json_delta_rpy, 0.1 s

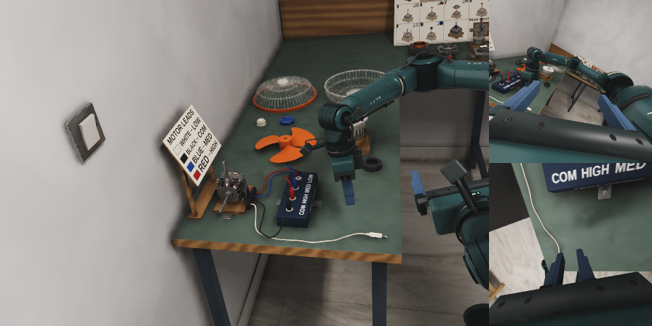R 500 -211 83, -10 14 -98, -7 -99 -14, 24. L 358 81 347, -6 -99 -8, -97 4 23, 110. Base. Camera 567 686 781, 16 -83 -53, -98 -9 -16

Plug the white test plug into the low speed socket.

{"right": {"position": {"x": -6.0, "y": 8.6, "z": -4.4}, "rotation": {"roll": -0.6, "pitch": 3.6, "yaw": -1.6}}}
